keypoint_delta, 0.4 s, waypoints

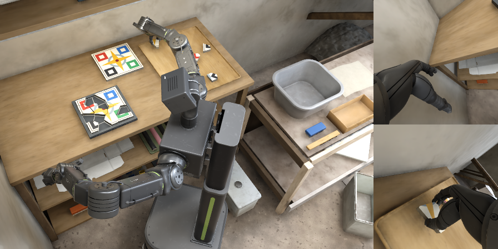R -96 1443 1660, 0 100 0, 66 1 75, 39, tips 13 12 104, 20 64 105, 6 64 105, -8 33 50, -18 33 45. L -446 1381 711, 0 100 1, 91 0 -42, 79, tips 13 7 104, 20 -85 106, 5 -85 105, -8 -34 55, -18 -33 50. Base. Camera 1492, 5 80 59, 100 -6 0

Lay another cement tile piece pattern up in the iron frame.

R471480453524500502476500497t501516497i499492499m500491498r500500499l500500499 L500500499497500503505500499t500501500i500501500m500500500r500500499l499500499 B500500500
